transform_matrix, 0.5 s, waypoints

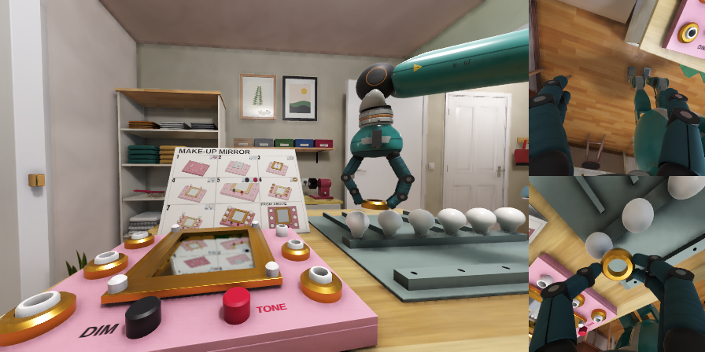R 450 -368 117, 0 0 -100, -74 -67 0, 40, tips 0 -29 145, 12 29 146, -12 28 146. L 320 301 218, 0 0 -100, 0 -100 0, 126, tips 0 75 145, 12 -74 147, -12 -74 147. Base. Head -20 2. Camera 185 -31 175, 94 -34 -3, -34 -94 0
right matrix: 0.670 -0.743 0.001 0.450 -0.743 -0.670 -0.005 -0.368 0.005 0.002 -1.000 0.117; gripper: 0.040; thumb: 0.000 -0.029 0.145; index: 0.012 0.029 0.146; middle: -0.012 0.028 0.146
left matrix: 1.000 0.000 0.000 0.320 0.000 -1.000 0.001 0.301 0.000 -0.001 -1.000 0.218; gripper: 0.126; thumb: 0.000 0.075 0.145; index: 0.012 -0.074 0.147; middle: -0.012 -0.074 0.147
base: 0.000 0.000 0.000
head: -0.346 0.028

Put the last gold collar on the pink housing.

right matrix: 0.681 -0.732 0.003 0.523 -0.732 -0.681 0.002 -0.228 0.000 -0.004 -1.000 0.099; gripper: 0.026; thumb: 0.000 -0.019 0.142; index: 0.012 0.020 0.145; middle: -0.012 0.021 0.145
left matrix: 1.000 0.000 0.000 0.320 0.000 -1.000 0.000 0.301 0.000 0.000 -1.000 0.218
